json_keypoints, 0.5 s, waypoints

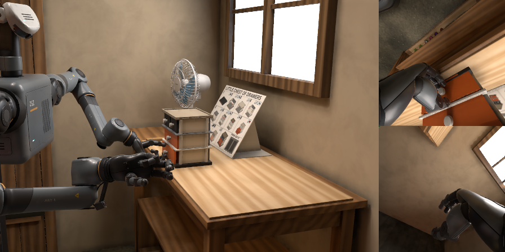R 515 -357 939, 52 -84 12, 83 53 15, 50, tips 17 14 124, 27 80 125, 6 80 125, -13 40 67. L 491 353 804, 95 31 0, -5 15 99, 28, tips 16 -23 124, 25 -68 124, 6 -67 123, -13 -40 66. Base. Camera 585 -1276 1262, 1 98 -21, 100 -1 1
{"right": {"points": [453.0, -255.2, 924.6, 486.4, -375.2, 934.2, 544.5, -337.9, 944.7], "thumb": [17.0, 13.7, 123.6], "index": [26.5, 79.8, 124.9], "middle": [5.6, 80.0, 124.6], "ring": [-13.1, 40.2, 67.0]}, "left": {"points": [377.2, 315.1, 804.1, 489.9, 356.5, 828.1, 492.4, 349.2, 780.6], "thumb": [15.6, -23.1, 124.0], "index": [25.4, -68.2, 124.5], "middle": [5.6, -67.4, 123.3], "ring": [-13.1, -40.3, 66.4]}, "base": [0.0, 0.0, 0.000]}

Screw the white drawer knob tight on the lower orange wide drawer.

{"right": {"points": [454.2, -255.8, 923.8, 487.6, -375.9, 933.3, 545.9, -338.5, 943.6], "thumb": [17.1, 13.6, 123.6], "index": [26.6, 79.5, 124.9], "middle": [5.6, 80.4, 124.6], "ring": [-13.1, 40.2, 67.1]}, "left": {"points": [377.9, 312.8, 795.8, 485.5, 369.6, 813.3, 498.4, 330.7, 778.9], "thumb": [16.8, -26.1, 123.9], "index": [25.5, -67.6, 124.5], "middle": [5.6, -84.6, 126.7], "ring": [-13.3, -40.1, 66.3]}, "base": [0.2, 0.0, -0.004]}
